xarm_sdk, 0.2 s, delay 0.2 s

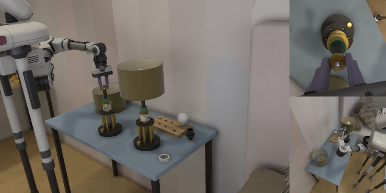R 570 -76 287, 0 0 -100, -94 34 0, 27. Base. Camera -366 -1367 802, 65 67 -35, 69 -72 -8
arm.set_servo_cartesian([569.9, -75.9, 287.3, -180.0, 0.2, -110.0])
arm.set_gripper_position(208)
base.move(0.0, 0.0, 0.0)

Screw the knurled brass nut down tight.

arm.set_servo_cartesian([571.3, -76.4, 287.4, -180.0, 0.2, -131.9])
arm.set_gripper_position(0)
base.move(0.1, -0.1, 0.0)
